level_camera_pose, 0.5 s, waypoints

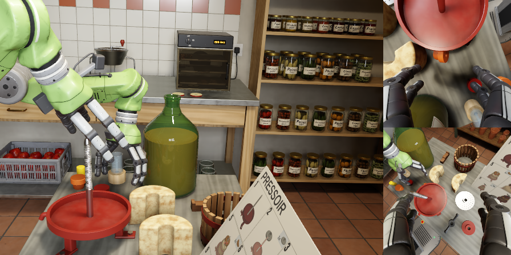R -174 253 696, 34 85 40, 67 8 -74, 126, tips 18 -74 147, 18 74 147, -18 74 147, -18 -74 147. L -179 467 966, -9 97 -23, -93 0 38, 100, tips 18 58 147, 18 -58 146, -18 -57 147, -18 58 146. Camera 564, 2 31 95, 100 -5 0
R457563424534585540567508426126t500500500i500500500m500500500r500500500 L455617491491597477407500538100t500500500i500500500m500500500r500500500

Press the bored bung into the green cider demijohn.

L453629487491597477408500539100i500500501r500500501
